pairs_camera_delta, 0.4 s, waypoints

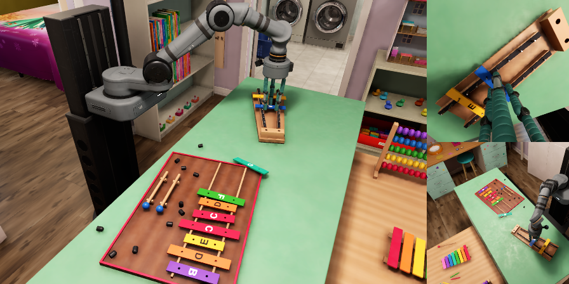R 240 -153 1279, -2 82 58, -10 57 -81, 37. Base. Camera 665, 2 -81 -58

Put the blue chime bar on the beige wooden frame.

position x=+0 y=+0 z=+0 rotation rx=+0.7 ry=+0.1 rz=-0.1 grip=+15
